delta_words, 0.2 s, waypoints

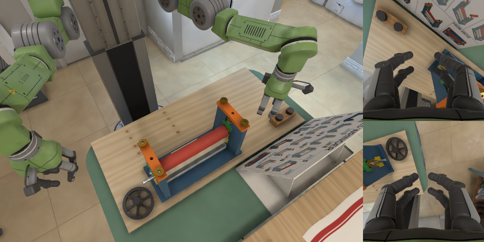R -321 537 196, 1 100 1, -94 1 -34, 19, tips 18 -17 146, 18 17 147, -18 17 146, -18 -17 147. L 280 607 454, 0 100 0, -44 0 -90, 42, tips 18 29 146, 18 -29 146, -18 -29 147, -18 29 147. Base. Camera 800, -2 83 55, 100 3 0

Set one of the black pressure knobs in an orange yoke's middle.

R right 0 open 1t500499500i500500500m500500500r500500500 L right 35 down 39 away 21 ccw 15 open 1t500500500i500500500m500500500r500500500 B500500500
